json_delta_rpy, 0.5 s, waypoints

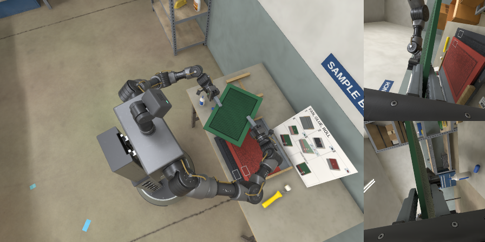R 607 -122 981, 4 100 1, -1 1 -100, 26. L 513 41 984, -8 -100 0, 0 0 -100, 8. Base. Camera 37 -358 2161, 17 34 -92, 86 -51 -3

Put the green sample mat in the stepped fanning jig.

{"right": {"position": {"x": -0.5, "y": 0.7, "z": 0.8}, "rotation": {"roll": 0.0, "pitch": -0.1, "yaw": 0.0}, "grip": 0.00}, "left": {"position": {"x": -1.2, "y": 0.2, "z": 0.6}, "rotation": {"roll": -0.3, "pitch": -0.3, "yaw": 0.0}, "grip": 0.36}, "base": {"forward": 0.0, "left": -0.1, "turn_left": 0.0}}
